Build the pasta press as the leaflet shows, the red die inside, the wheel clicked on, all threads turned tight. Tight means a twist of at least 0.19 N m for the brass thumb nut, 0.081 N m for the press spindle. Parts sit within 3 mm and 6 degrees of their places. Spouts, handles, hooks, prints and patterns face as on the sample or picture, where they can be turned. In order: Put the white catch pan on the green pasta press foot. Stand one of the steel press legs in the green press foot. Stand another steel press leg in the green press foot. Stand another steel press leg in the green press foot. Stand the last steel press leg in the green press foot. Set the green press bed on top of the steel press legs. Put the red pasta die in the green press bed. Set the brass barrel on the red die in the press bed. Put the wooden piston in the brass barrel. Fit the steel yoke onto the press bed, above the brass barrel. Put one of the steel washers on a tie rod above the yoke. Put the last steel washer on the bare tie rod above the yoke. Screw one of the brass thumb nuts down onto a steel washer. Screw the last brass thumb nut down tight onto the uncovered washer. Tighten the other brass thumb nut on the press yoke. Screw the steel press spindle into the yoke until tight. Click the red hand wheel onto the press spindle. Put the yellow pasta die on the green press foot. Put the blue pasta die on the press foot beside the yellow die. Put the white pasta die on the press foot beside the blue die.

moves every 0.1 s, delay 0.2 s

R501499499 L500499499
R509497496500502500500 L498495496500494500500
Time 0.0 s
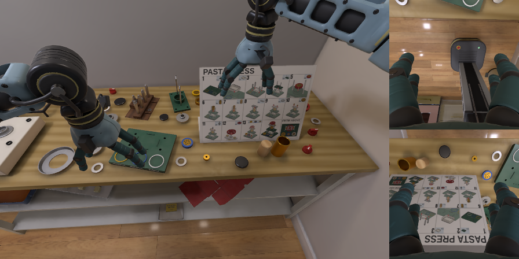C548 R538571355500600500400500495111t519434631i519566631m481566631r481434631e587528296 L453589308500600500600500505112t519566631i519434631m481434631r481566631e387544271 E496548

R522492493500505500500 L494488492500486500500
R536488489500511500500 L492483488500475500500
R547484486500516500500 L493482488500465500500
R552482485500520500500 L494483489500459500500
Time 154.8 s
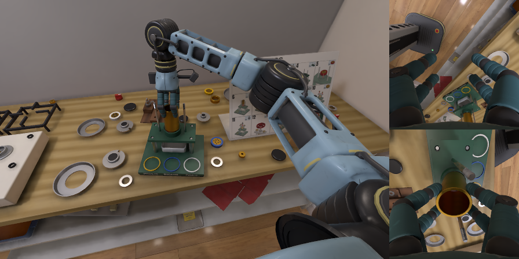C546 R483591361501599487496487401032t519476630i519524630m481525631r481475631e548552330 L419561257500600500427500568049t519533631i519467631m481467631r481533631e381538199 E471546

R501500491511500500500i502482494m502482494r502518494
Ri502481494m502482494r502518494
Ri502481494m502482494r502518494
Ri502481494m502482494r502518494
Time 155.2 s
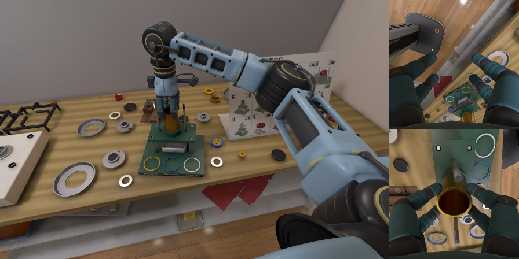C546 R483592359501600500496500400032t519476630i519524630m481525631r481475631e552552330 L419561257500600500426500568049t519533631i519467631m481467631r481533631e381538199 E471546

R501498498i502481494m502482494r502518494
Ri502481494m502482494r502518494
Ri502481494m502482494r502518494
R501499499i502481494m502482494r502518494
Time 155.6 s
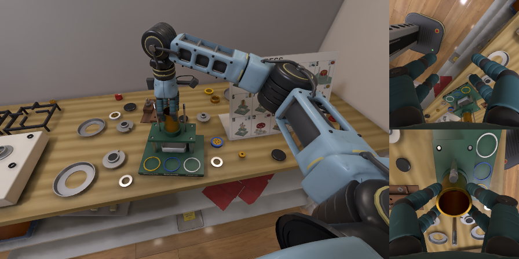C546 R483592358501600501496501400032t519476630i519524630m481525631r481475631e552552330 L419561257500600500427500568049t519533631i519467631m481467631r481533631e381538199 E471546

R501501499i502481494m502482494r502518494
R501503499t500506498i501490497m501490497r501510497
Rt500501500i500499500m500499500r500501500
Rt500498500i500502500m500502500r500498500
Rt500496500i500504500m500504500r500496500
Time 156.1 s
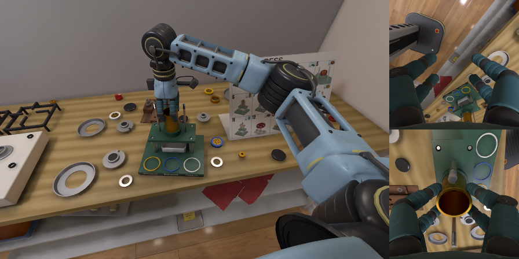C546 R483593358501600501496501400033t519475630i519525630m481525631r481474631e552553330 L419561257500600500426500568049t519533631i519467631m481467631r481533631e381538199 E471546

Rt500493500i500507500m500507500r500493500
Rt500492500i500508500m500508500r500493500
Rt500495500i500505500m500505500r500496500
hold
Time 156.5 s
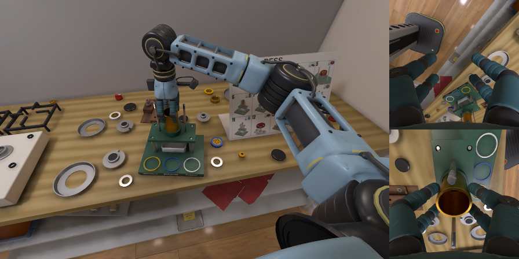C546 R483593358501600501496501400044t519470631i519530631m481531631r481469631e552553331 L419561257500600500426500568049t519533631i519467631m481467631r481533631e381538200 E471546

hold
hold
R501483499
R504467500t500505500i500496500m500495500r500505500e498480499
R517454500t500508499i500488498m500488498r500512498e509471498
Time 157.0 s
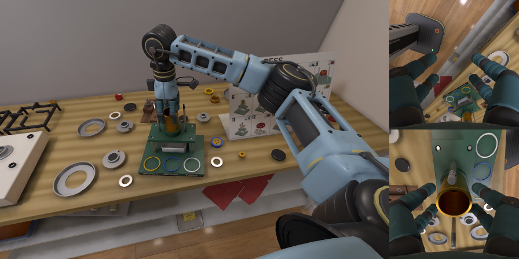C546 R483592358501600501496501400051t519466630i519533631m481534631r481467631e552552330 L419561257500600500426500568049t519533631i519467631m481467631r481533631e381538200 E471546

R532454500t500504500i500496500m500496500r500504500e523468496
R550464501t500509498i500486497m500486497r500514497e541476493
R561478502t500499501i500503501m500502501r500497501e549486491
R568490503i500504501
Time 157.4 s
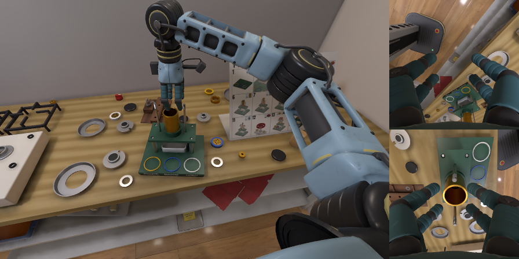C546 R491577359501600502496502400035t519473630i519525630m481525630r481475630e560543329 L419561257500600500426500568049t519533631i519467631m481467631r481533631e381539200 E471546

R569496503
R570499503
R570500503
R570500502499501500500
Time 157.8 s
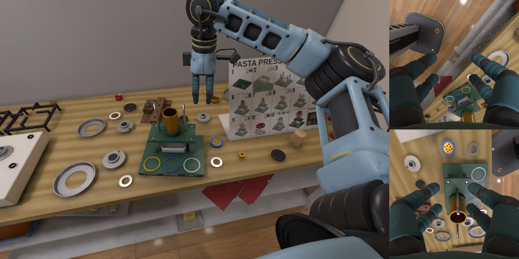C546 R514575360500600501496501400040t519471631i519528631m481528631r481472631e578543324 L419561257500600500427500568049t519533631i519467631m481467631r481533631e380539199 E471546

R570500502
R570501502
R570501503
R569500502
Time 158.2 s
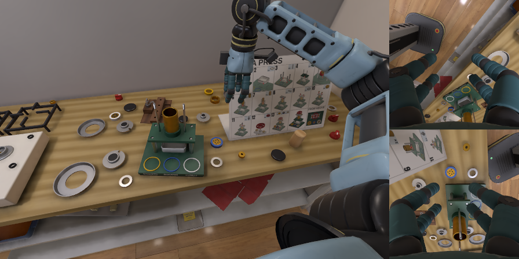C546 R538575361499600501495501400041t519471631i519529631m481528631r481471631e594547315 L419561257500600500427500568049t519533631i519467631m481467631r481533631e380539200 E471546

R569500502
R569500502
R570500503
R570500503
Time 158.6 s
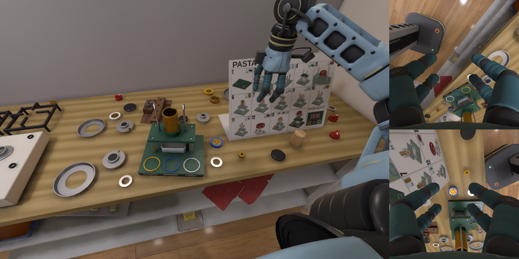C546 R561575362499600500495500400041t519471631i519529631m481528631r481471631e604550305 L419561257500600500427500568049t519533631i519467631m481467631r481533631e380539200 E471546

R570500502
R569504502
R567509502
R561523502500501499500
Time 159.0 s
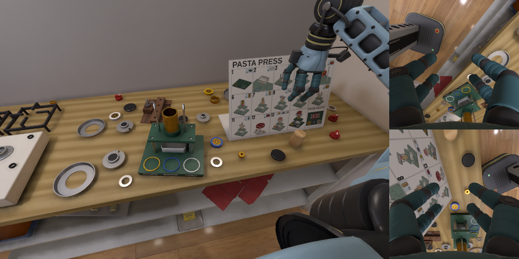C546 R585575363499600500495500400041t519471631i519529631m481528631r481471631e610552297 L419561257500600500427500568049t519533631i519467631m481467631r481533631e380539200 E471546

R552536501
R537551500e510507483
R523559500e508507485
R511564500e505507488
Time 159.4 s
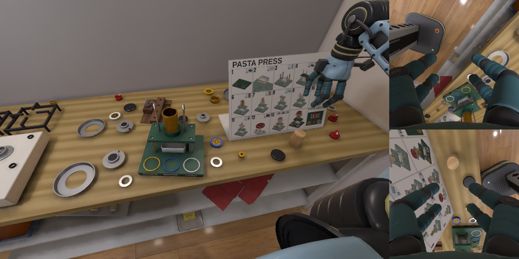C546 R603586364499600500494500400041t519471631i519529631m481528631r481471631e613553291 L419561257500600500427500568049t519533631i519467631m481467631r481533631e380539200 E471546

R504563499e503505492 Le499501501
R501556499
R500545498
R500528498
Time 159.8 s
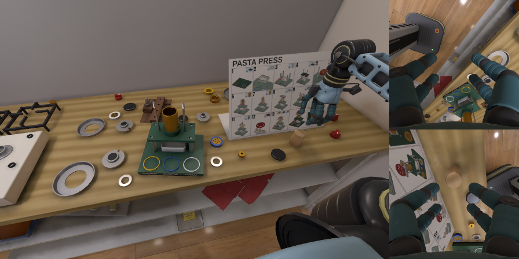C546 R606608364500600500494500400041t519471631i519529631m481528631r481471631e614555288 L419561257500600500427500568049t519533631i519467631m481467631r481533631e380539200 E471546

R500513498
hold
hold
hold
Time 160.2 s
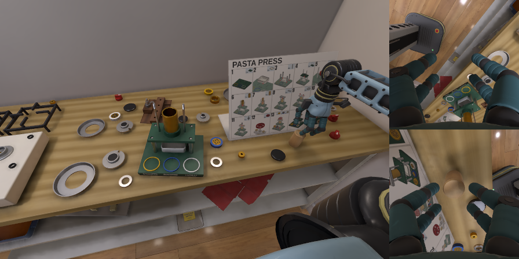C546 R606615364500600500494500400041t519471631i519529631m481528631r481471631e615555288 L419561257500600500426500568049t519533631i519467631m481467631r481533631e380539200 E471546

hold
hold
R499499499
R498498499
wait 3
R501507499
